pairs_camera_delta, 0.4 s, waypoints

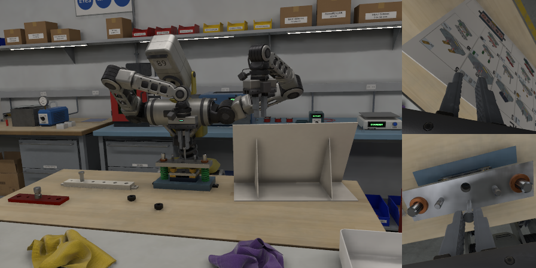R -66 48 1386, 4 98 19, -97 -1 25, 14. L 209 -71 1229, 4 98 19, 90 -12 42, 19. Base. Camera 467, -4 -98 -19

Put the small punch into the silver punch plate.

R: position x=+0 y=+10 z=+2 rotation rx=-0.1 ry=+0.0 rz=-0.1 grip=-14 | L: position x=+0 y=+0 z=+0 | base forward=+0 left=+0 turn_left=+0.0
